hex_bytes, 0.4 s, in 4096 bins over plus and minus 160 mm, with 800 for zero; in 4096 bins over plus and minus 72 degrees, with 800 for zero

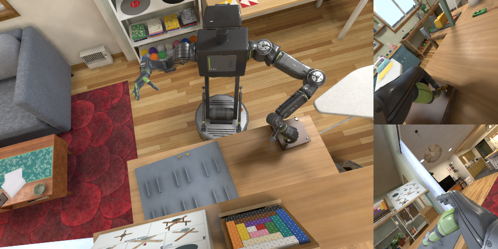R -356 1015 656, 54 8 -84, -78 -32 -54, 96, tips 15 -12 123, 21 106 124, 4 106 125, -13 107 122, -28 104 102. L 416 1304 433, 7 100 -4, -92 8 38, 0, tips 15 -42 124, 16 -55 125, 7 -45 63, -10 -43 56, -22 -41 51. Base. Camera 2226, -12 91 40, 99 14 0

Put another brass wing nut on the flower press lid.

80080080080080080000080080080080080080080080080080080080080080080080180F858800800800FFF7FF82880A7F77EB80B800800800800800800800800800800800800
